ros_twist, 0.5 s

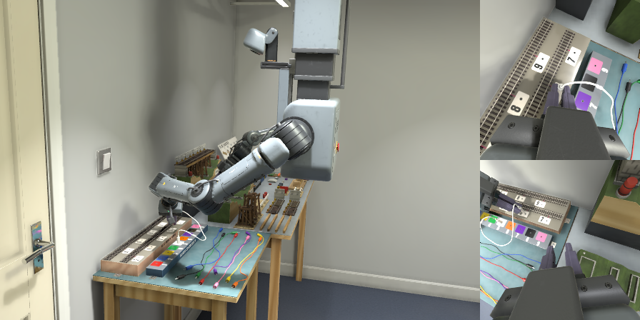R 472 -329 195, 55 33 -77, 51 -86 0, 22. L 577 -90 86, 16 -59 -79, -96 -27 0, 10. Base. Camera -160 1652 735, 24 -95 -20, -97 -25 3

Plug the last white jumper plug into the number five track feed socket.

right_twist: {linear: {x: 0.000, y: 0.000, z: 0.000}, angular: {x: 0.00, y: 0.00, z: 0.00}}
right_gripper: {position: 0.022}
left_twist: {linear: {x: 0.000, y: 0.000, z: 0.000}, angular: {x: 0.00, y: 0.00, z: 0.00}}
left_gripper: {position: 0.000}
cmd_vel: {linear: {x: 0.000, y: 0.000}, angular: {z: 0.000}}
